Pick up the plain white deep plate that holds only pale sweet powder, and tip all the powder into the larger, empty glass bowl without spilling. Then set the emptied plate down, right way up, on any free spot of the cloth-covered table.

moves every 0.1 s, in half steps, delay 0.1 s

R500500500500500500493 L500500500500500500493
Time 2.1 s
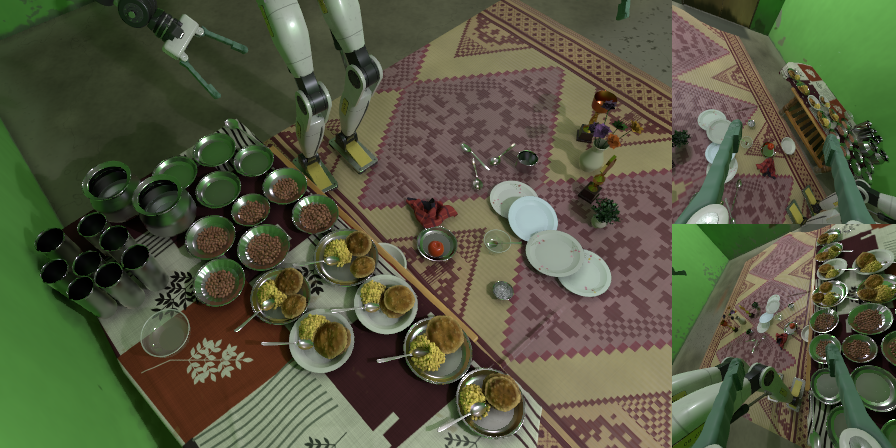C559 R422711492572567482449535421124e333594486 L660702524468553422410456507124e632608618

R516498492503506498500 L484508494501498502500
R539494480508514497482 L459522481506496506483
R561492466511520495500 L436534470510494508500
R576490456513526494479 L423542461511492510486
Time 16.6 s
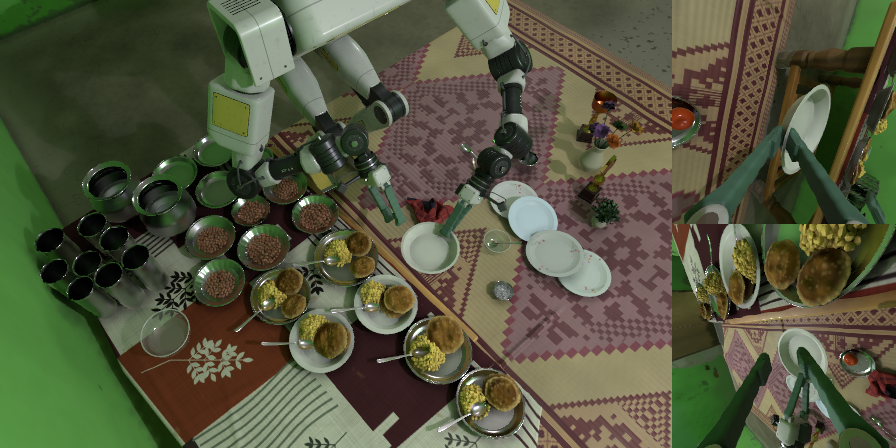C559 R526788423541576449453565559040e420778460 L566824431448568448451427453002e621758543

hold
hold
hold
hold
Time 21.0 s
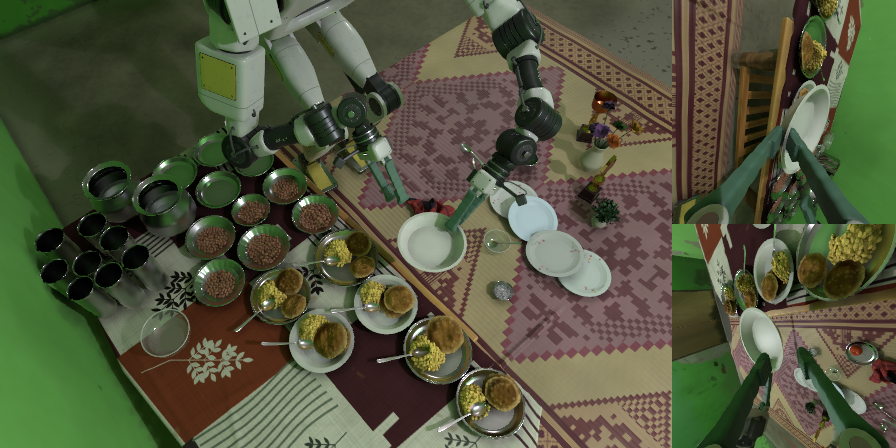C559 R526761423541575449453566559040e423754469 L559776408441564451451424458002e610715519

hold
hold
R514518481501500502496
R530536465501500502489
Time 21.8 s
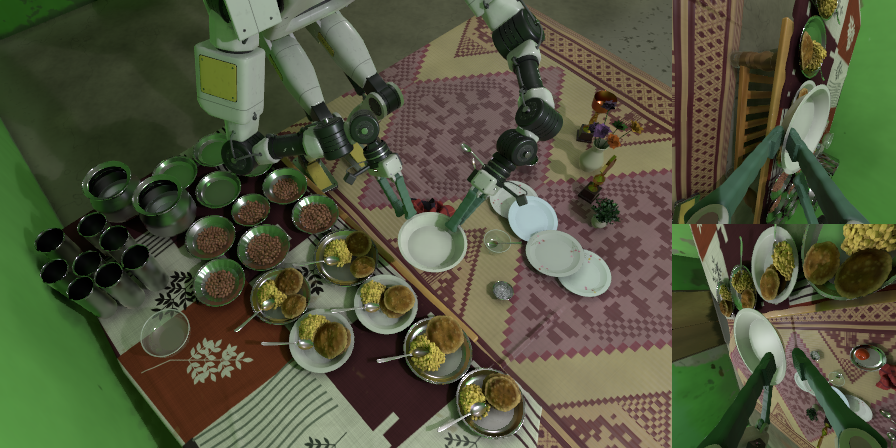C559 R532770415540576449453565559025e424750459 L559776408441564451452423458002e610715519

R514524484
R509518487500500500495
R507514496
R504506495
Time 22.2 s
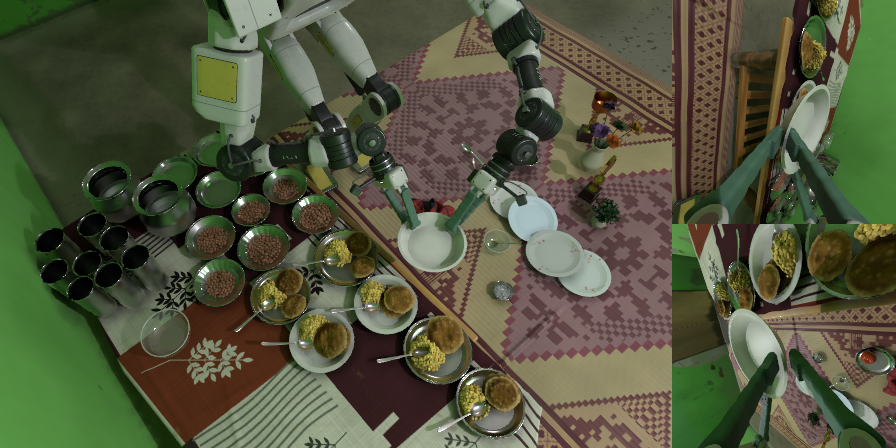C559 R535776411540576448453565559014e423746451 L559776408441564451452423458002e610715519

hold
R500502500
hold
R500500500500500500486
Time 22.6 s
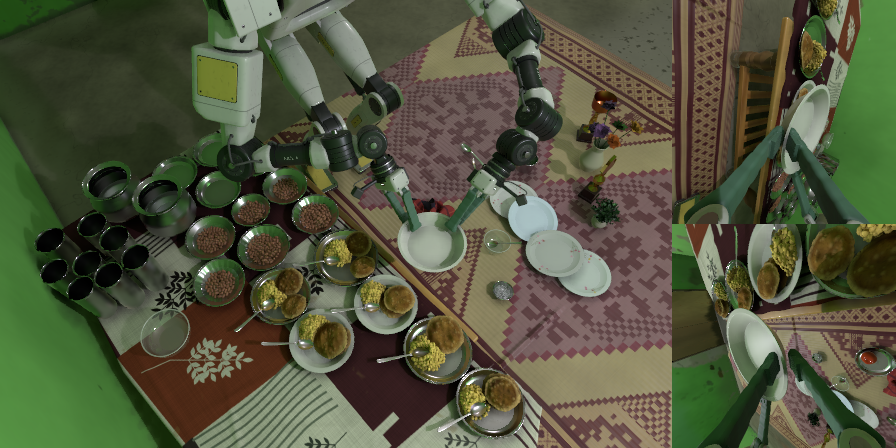C559 R536777411540576449453565559014e423746451 L559776408441564451452423458002e610715519

hold
hold
hold
hold
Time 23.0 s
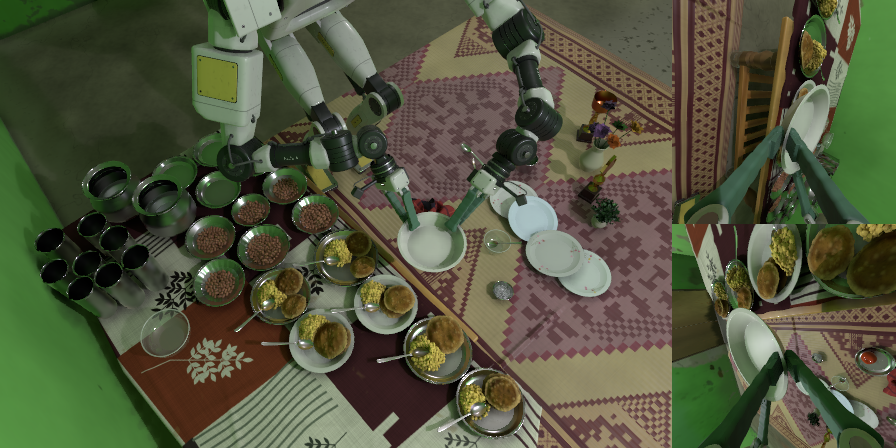C559 R536777411541576449453565559002e423746451 L559776408441564451452423458002e610715519

hold
hold
hold
hold
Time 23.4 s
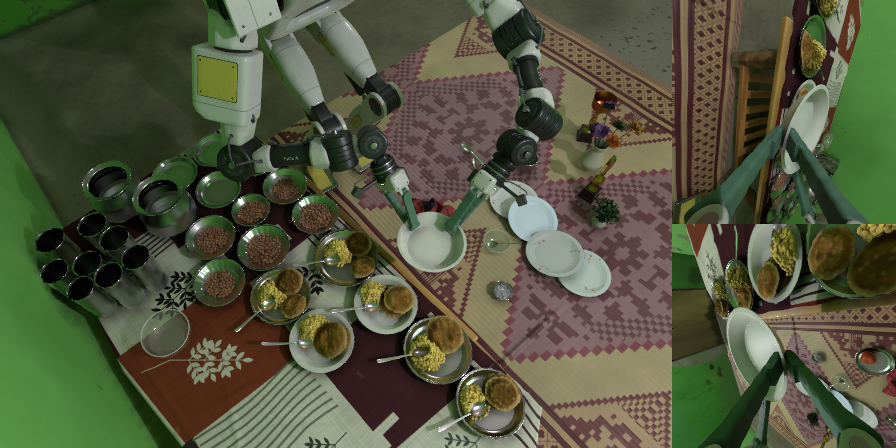C559 R536777411541576449452565559002e423746451 L559776408441564451452423458002e610715518

hold
hold
hold
hold
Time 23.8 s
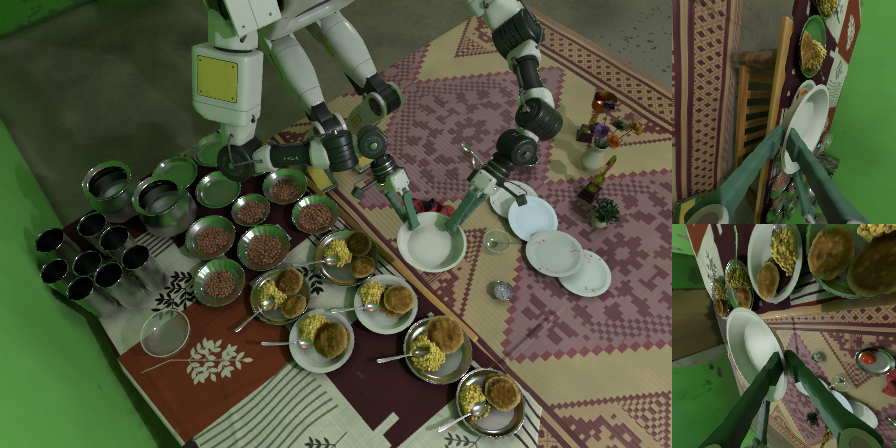C559 R536777411541576449452565559002e424746451 L559776408441564451452423458002e610715518

hold
hold
hold
hold
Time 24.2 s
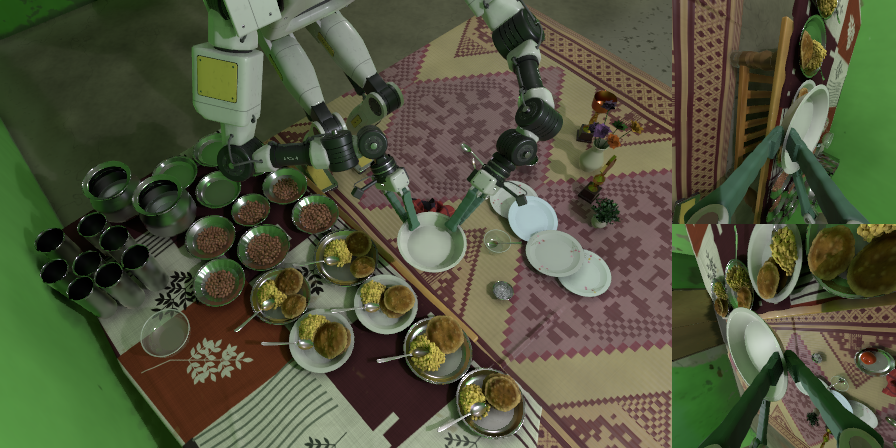C559 R536777411541576449452565559002e424746451 L559776408441564451452423458002e610715519

hold
hold
hold
hold
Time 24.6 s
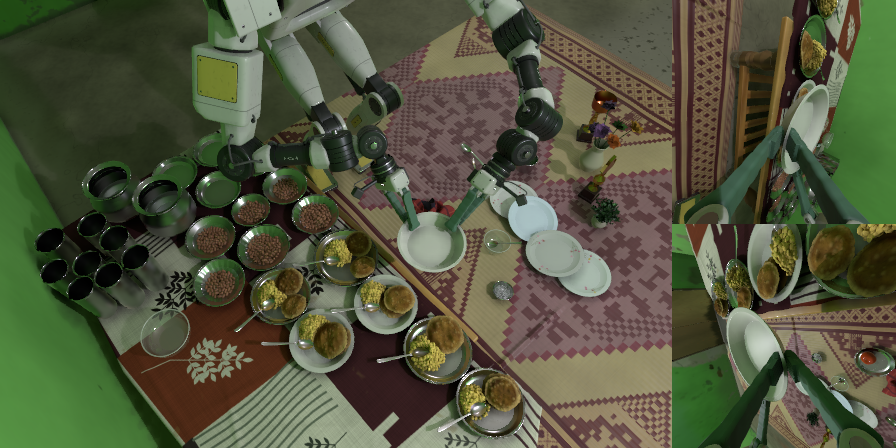C559 R536777411541576449452565559002e424746451 L559776408441564451452423458002e610715519

hold
hold
hold
hold
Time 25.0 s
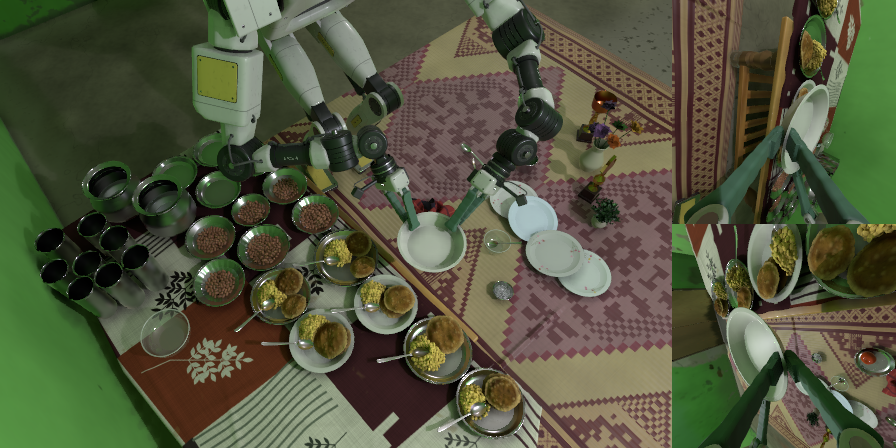C559 R536777411541576449452565559002e424746451 L559776408441564451452423458002e610715519

hold
hold
hold
hold
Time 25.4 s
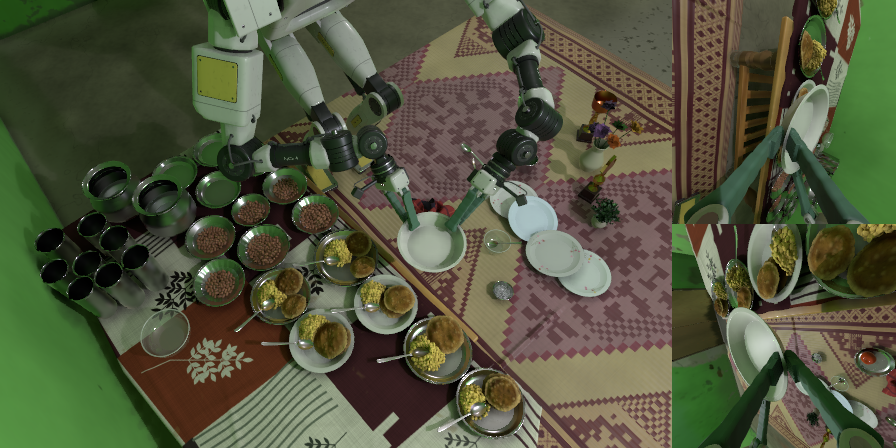C559 R536777411541576449452565559002e424746451 L559776408441564451452423458002e610715519

hold
hold
hold
hold
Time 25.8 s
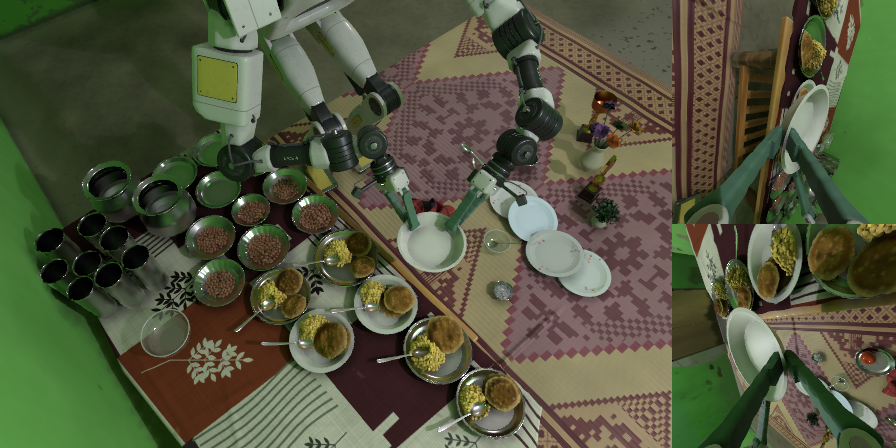C559 R536777411541576449452565559002e424746451 L559776408441564451452423458002e610715519

hold
hold
hold
hold
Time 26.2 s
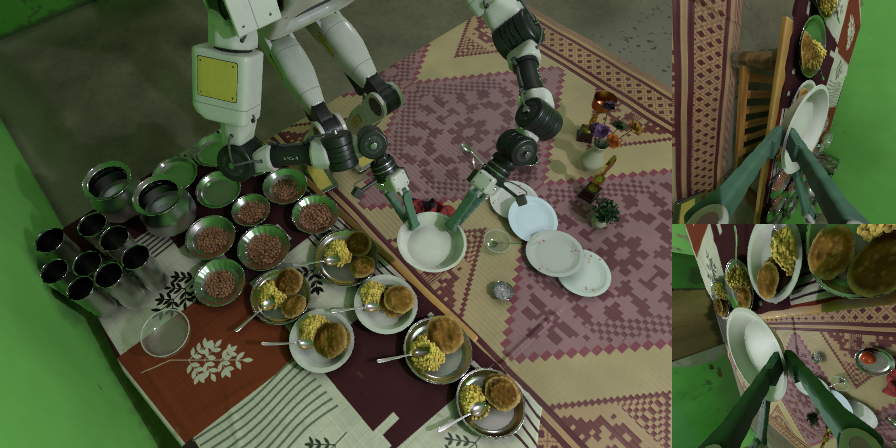C559 R536777411541576449452565559002e424746451 L559776408441564451452423458002e610715519

hold
hold
hold
hold
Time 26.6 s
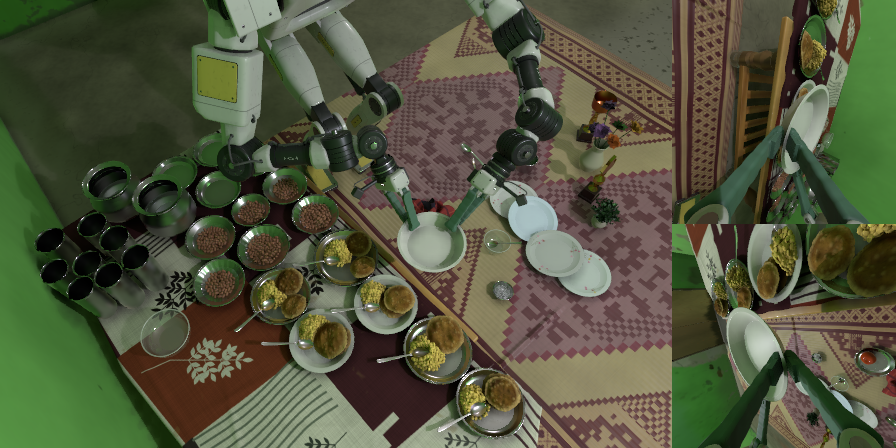C559 R536777411541576449452565559002e424746451 L559776408441564451452423458002e610715519

hold
hold
hold
hold
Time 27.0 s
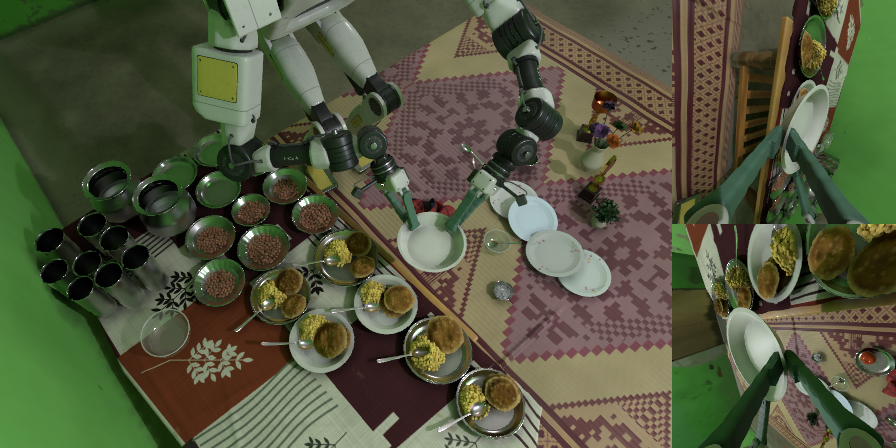C559 R536777411541576449452565559002e424746451 L559776408441564451452423458002e610715519

L500500500500500500510
hold
hold
R500498500
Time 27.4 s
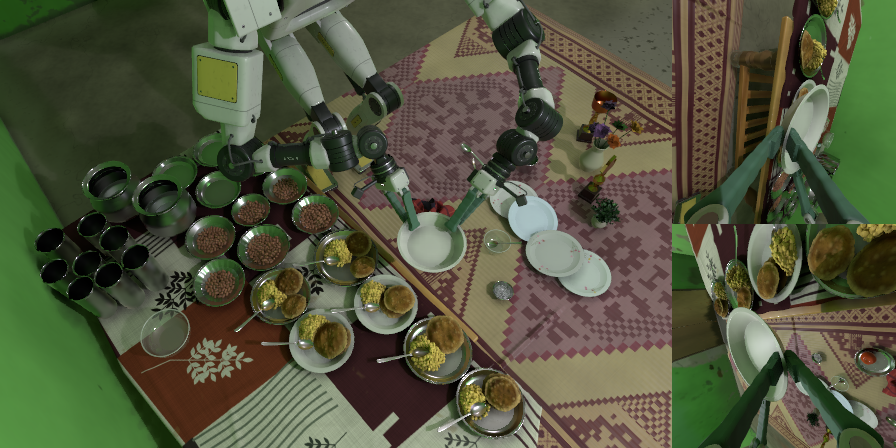C559 R536777410540576449453565559002e424746451 L559775408441564451451423458011e610714518

hold
L500500500
L501498502500500500508
L506494506
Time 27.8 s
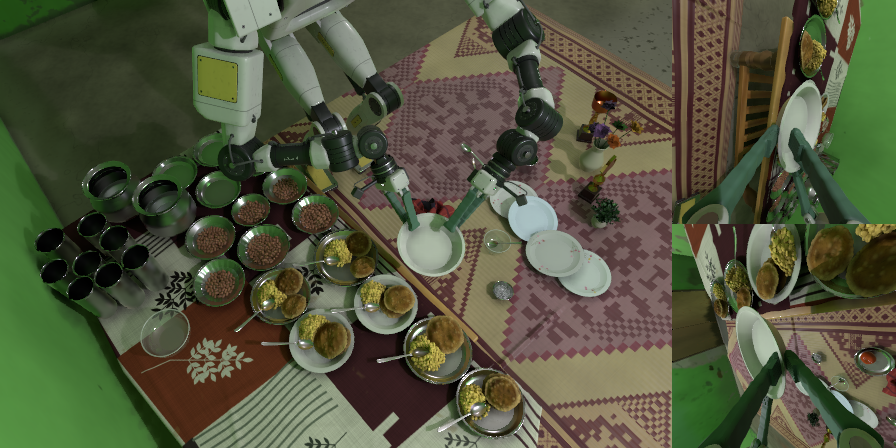C559 R536777411540576449453565560002e424746452 L559776408441564451452423458018e610715519

L515484512500500500514
L529470524500498500500
R495498496499502498500 L545458533500496500530
R482496487497510499500 L556454540500494500500
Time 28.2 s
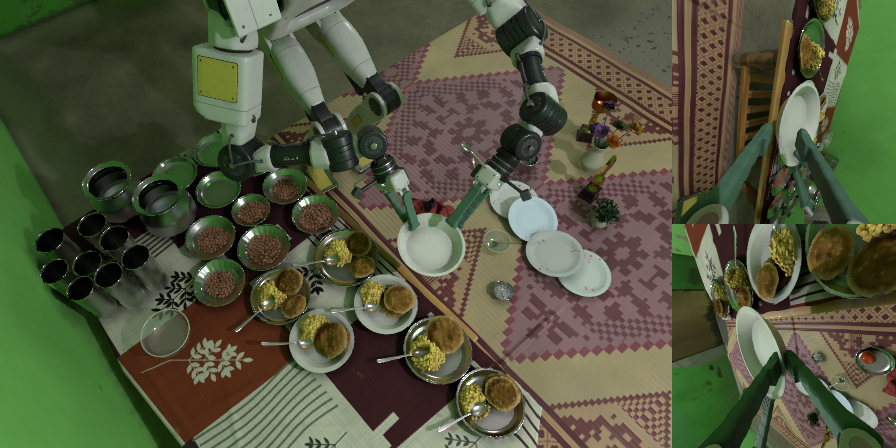C559 R536777410540576449453565560002e424746452 L563772410441564451452423458037e613714522

R471496476494518499500 L558456539500490500535
R460496466493524497500 L553468535500488500500
R448498460493528497500 L539480525501490502500
R440498455495532496500 L519490511
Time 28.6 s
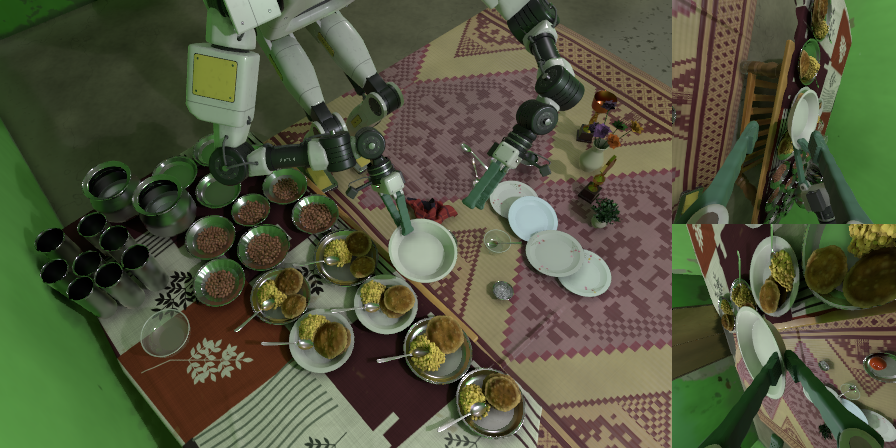C559 R530776406534574442461567563002e419739442 L575763419446564446454424454080e623714533

R437498453493534497500
R434498452493536497500
R433496450493538497500
R433498450494538499500 L500500500
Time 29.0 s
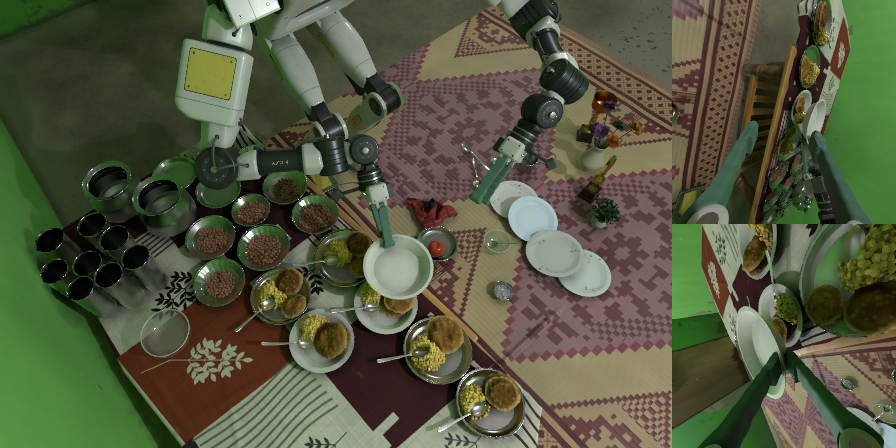C559 R515776394518570431482571568002e414728430 L577762420446564446456423453080e624714535

R433500450494536499500
R430500450494536499500
R427500452496538498500
R426502450496538498500 L500500500
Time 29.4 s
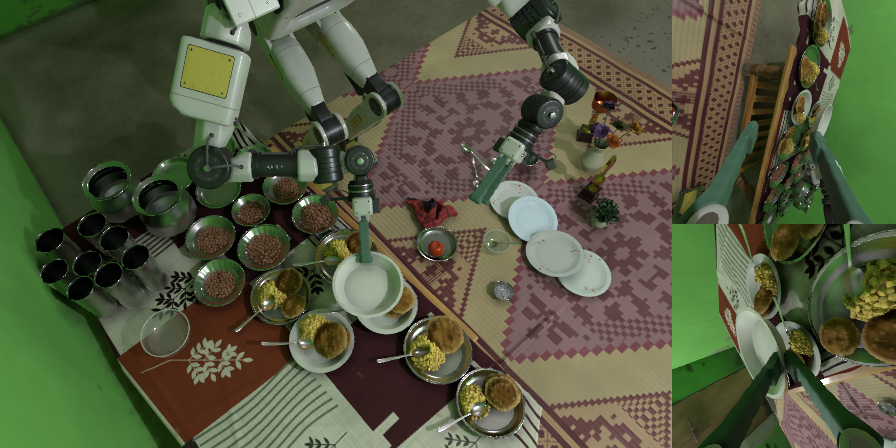C559 R499777384498568427502573568002e411725429 L577762420446564446456423453080e624714535

R424504451498538497500
R423504450498538497500
R421504451498538497500
R422504452498536497500
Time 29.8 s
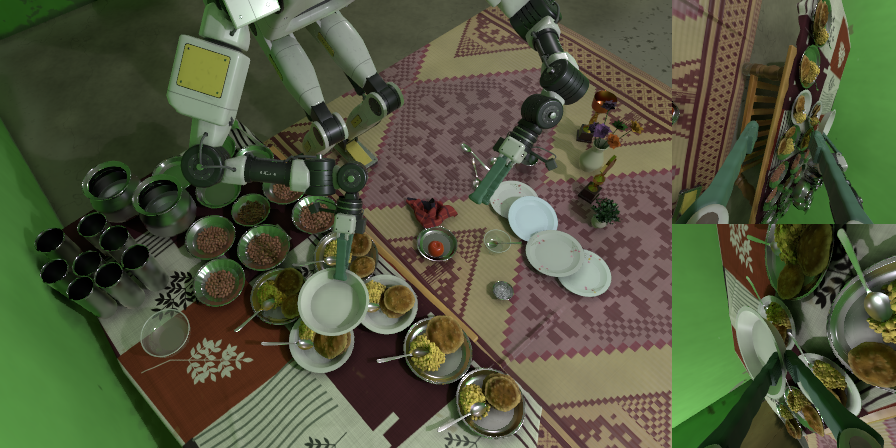C559 R483778373480568430524573564002e408727432 L577762420446564446456423453080e624714535

R419504452498536497500
R418502450498538497500
R417500451497538495500
R415498452496536493500
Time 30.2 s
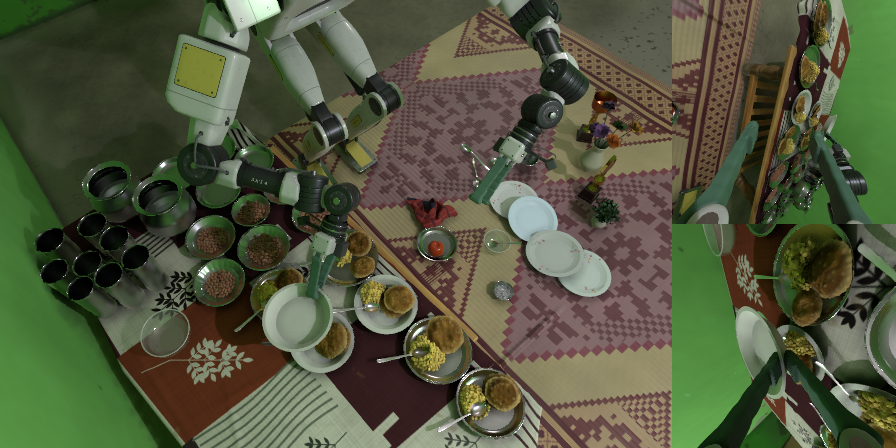C559 R465779362463569438543572554002e406729434 L577762420446564446456423453080e624714535

R412498454496536493500
R410494453495536492500
R409492454494534490500
R409490454492534491500
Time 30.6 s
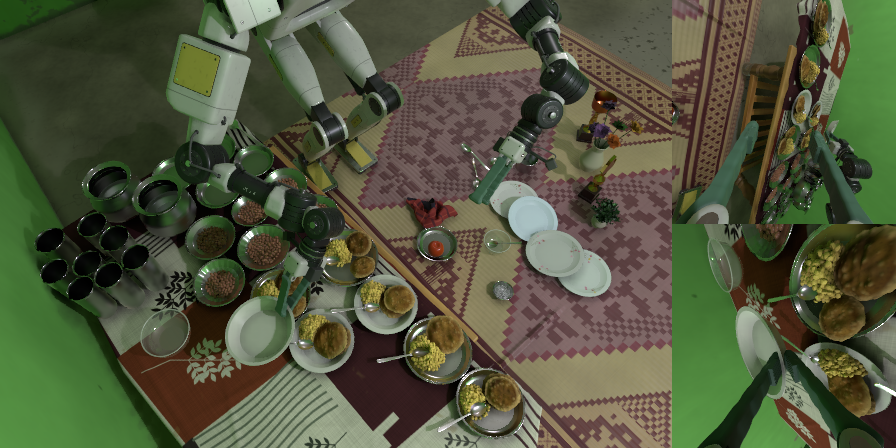C559 R446778352452571448561569539002e403730436 L577762420446564446456423453080e624714535

R409490454492534491500
R410490456491534489500
R408488457490534488500
R412486459489532486500
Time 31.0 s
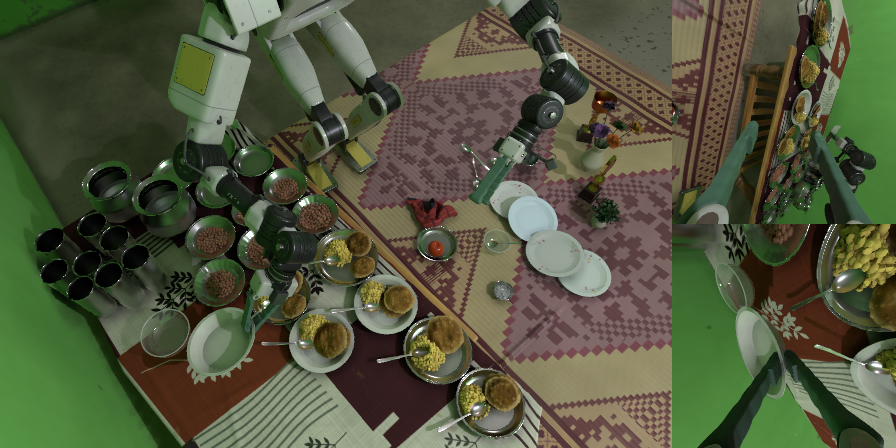C559 R428777343447573457573565520002e403730436 L577762420446564446456423453080e624714535

R418486465486530485500
R429484474482524483500
R442482483480518480500
R460484493478512481500
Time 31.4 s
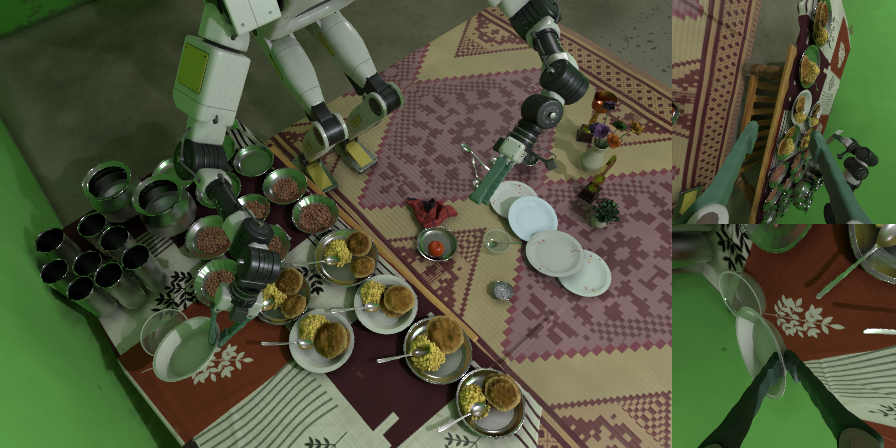C559 R409774335449577461584554495002e401732439 L577762420446564446456423453080e624714535

R473486498480508484500
R482488502484506489500
R488490503487504491500
hold
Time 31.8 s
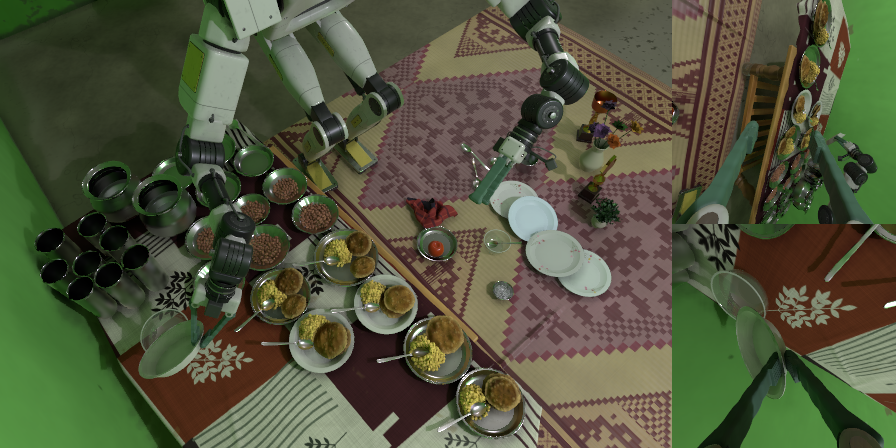C559 R403772335456577454589542484002e400735445 L577762420446564446456423453080e624714535

hold
R499498498
hold
hold
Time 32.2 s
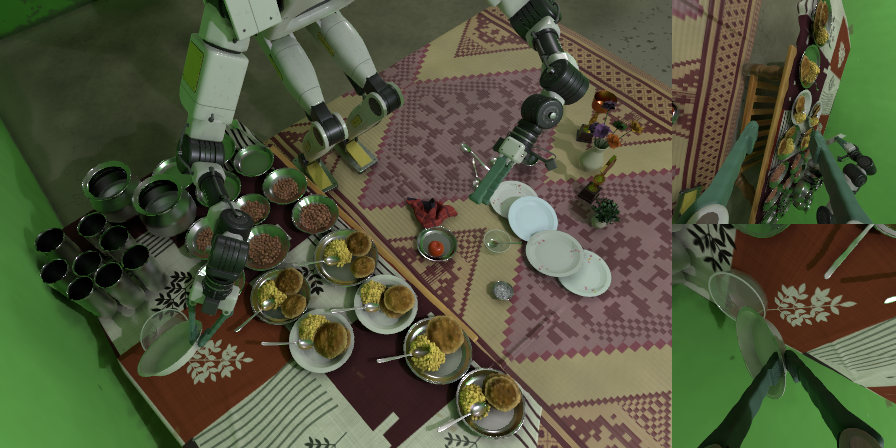C559 R402771335457577453590540482002e399736446 L577762420446564446456423453080e624714535

R501498502
hold
hold
hold
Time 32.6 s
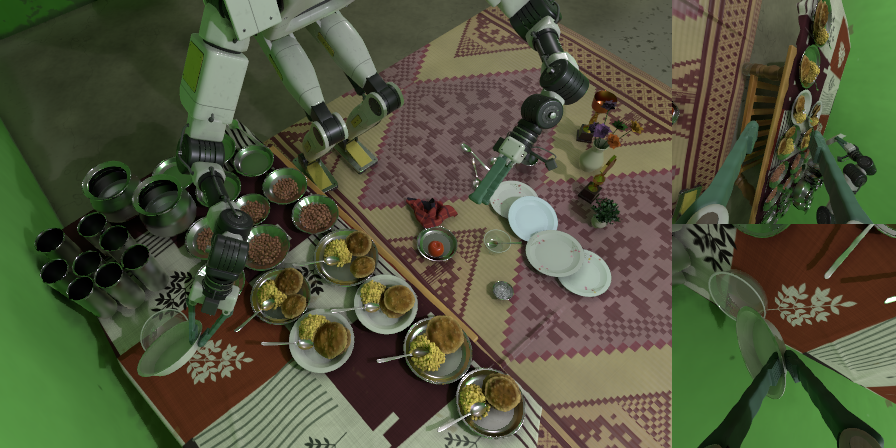C559 R403771335457577453590540483002e399736446 L577762420446564446456423453080e624714535

hold
hold
hold
hold
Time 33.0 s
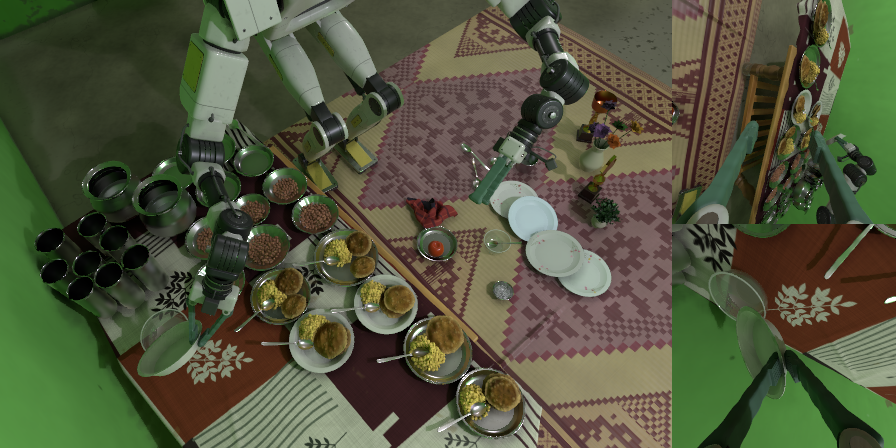C559 R403771335457577453590540483002e399736446 L577762420446564446456423453080e624714535

hold
hold
hold
hold
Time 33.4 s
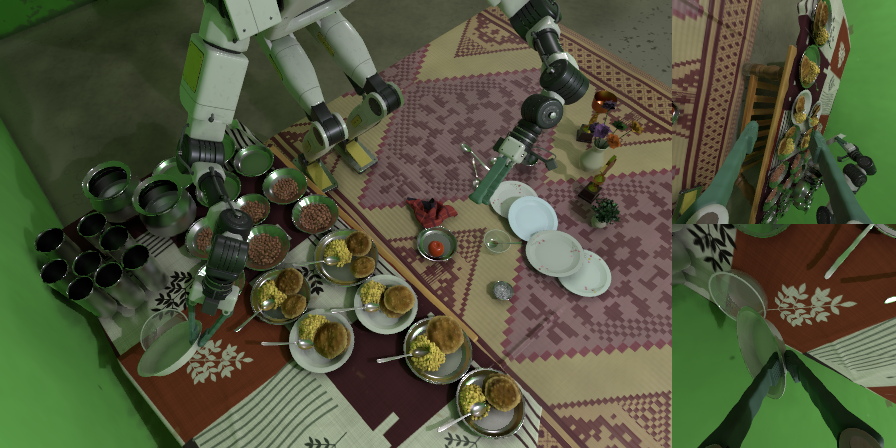C559 R403771335457577453590540483002e399736446 L577762420446564446456423453080e624714535

hold
hold
hold
hold
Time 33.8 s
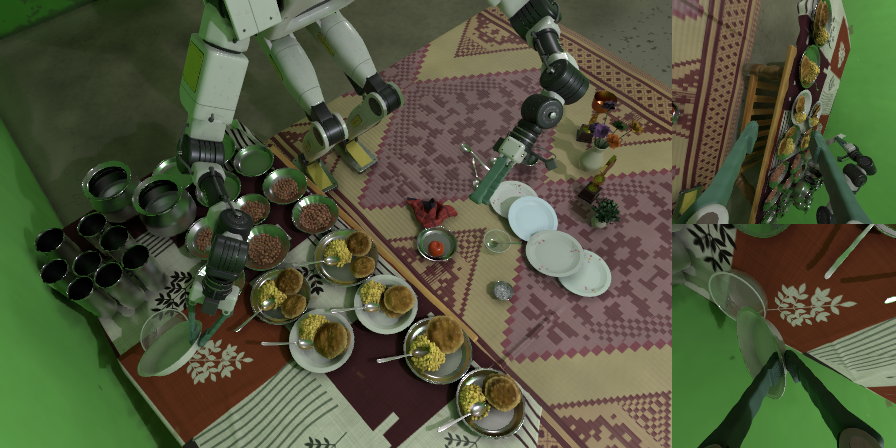C559 R403771335457577453590540483002e399736446 L577762420446564446456423453080e624714535

hold
hold
hold
hold
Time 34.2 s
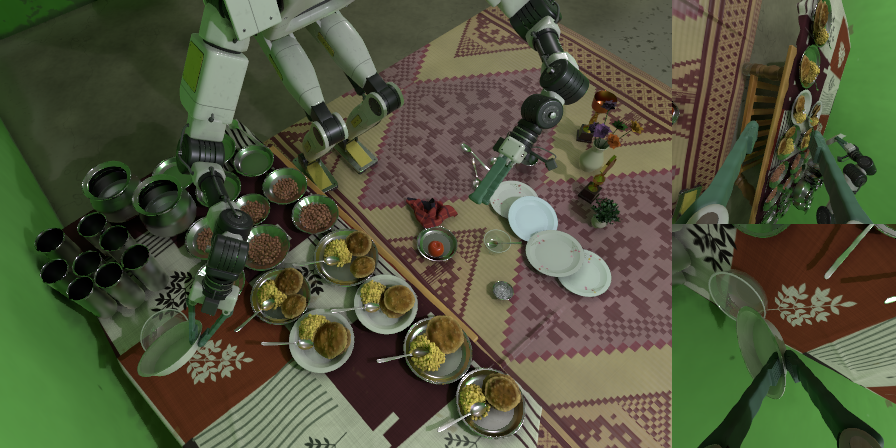C559 R403771335457577453590540483002e399736446 L577762420446564446456423453080e624714535

hold
hold
hold
hold
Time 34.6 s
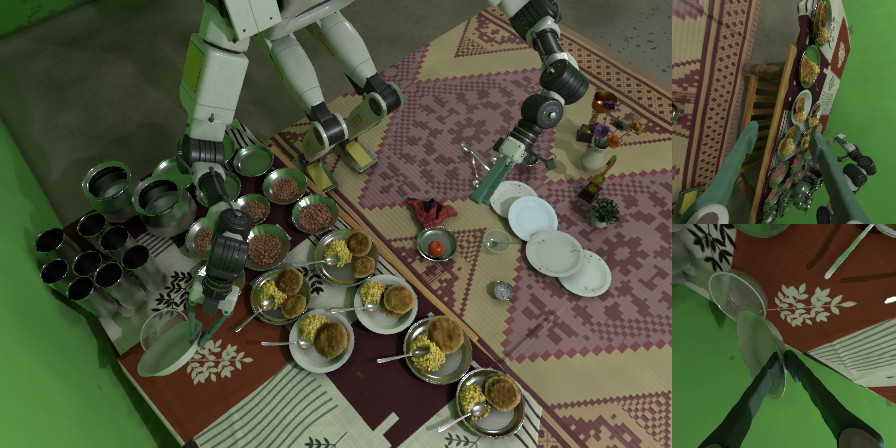C559 R403771335457577453590540483002e399736446 L577762420446564446456423453080e624714535

hold
hold
hold
hold
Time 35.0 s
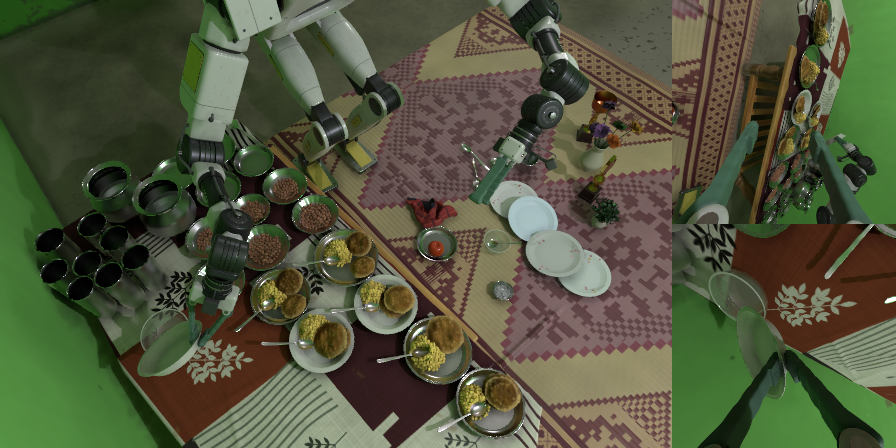C559 R403771335457577453590540483002e399736446 L577762420446564446456423453080e624714535

hold
hold
hold
hold
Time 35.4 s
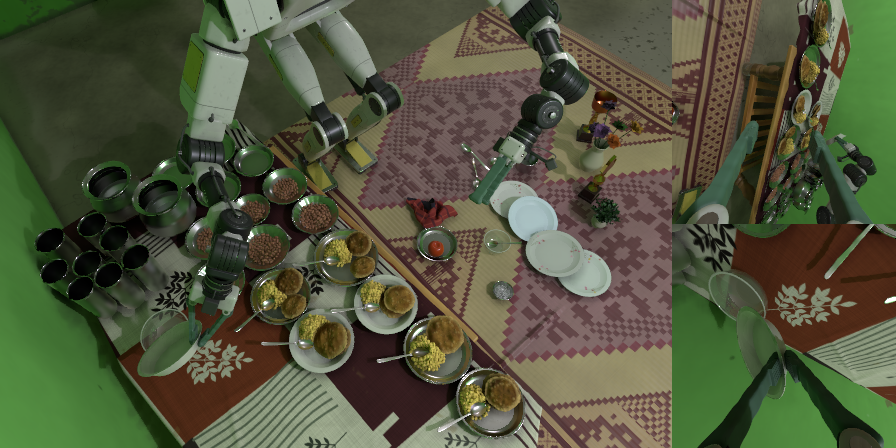C559 R403771335457577453590540483002e399736446 L577762420446564446456423453080e624714535

hold
hold
hold
hold
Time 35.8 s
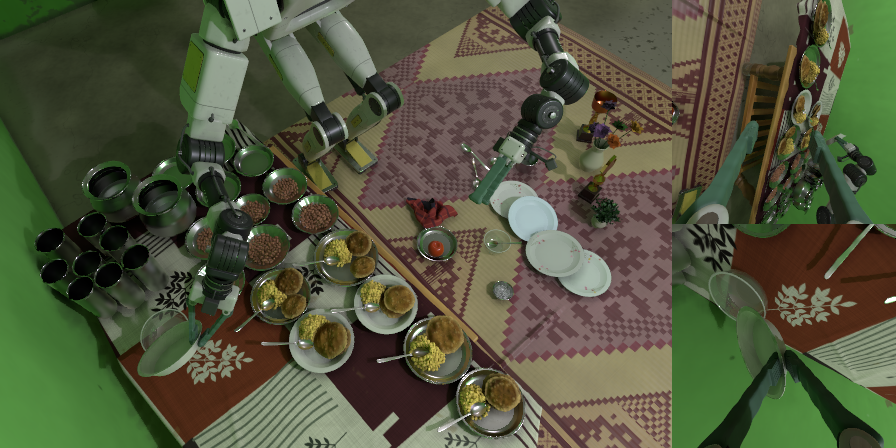C559 R403771335457577453590540483002e399736446 L577762420446564446456423453080e624714535

hold
hold
hold
hold
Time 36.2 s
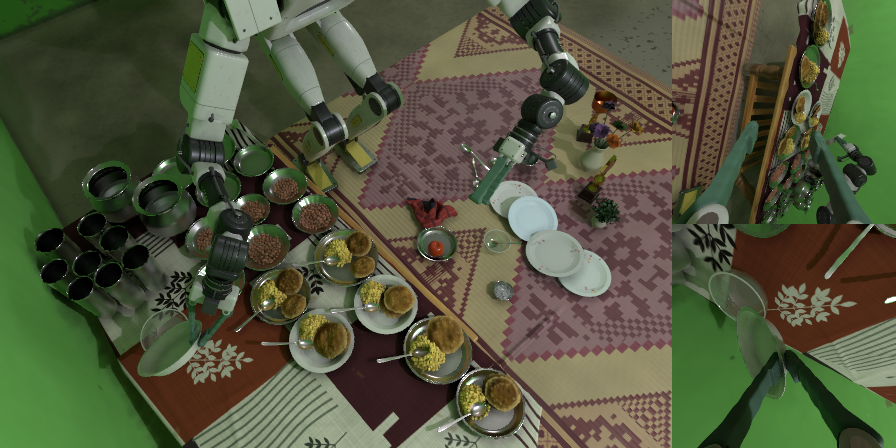C559 R403771335457577453590540483002e399736446 L577762420446564446456423453080e624714535

hold
hold
R496500500496502498500
R491504501491504494500
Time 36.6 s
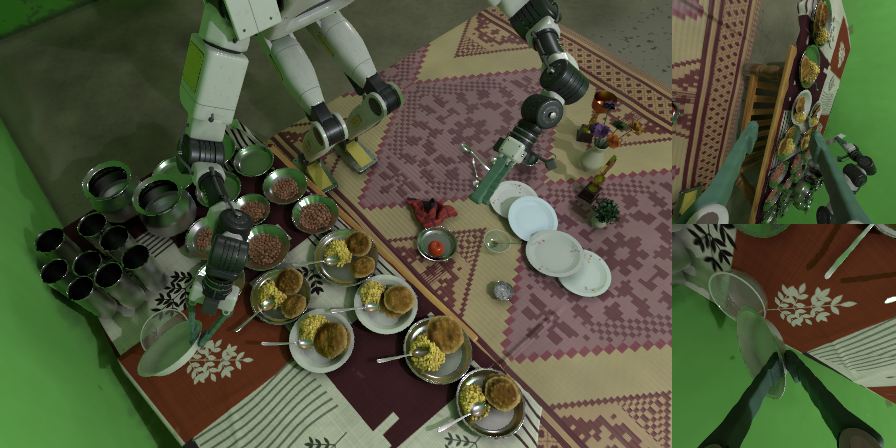C559 R402771335457577453590539482002e399736447 L577762420446564446456423453080e624714535

R490506504487506491500
R490504504487506491500
R490498504488504493500e510518520
R493496504491504494500e511516517
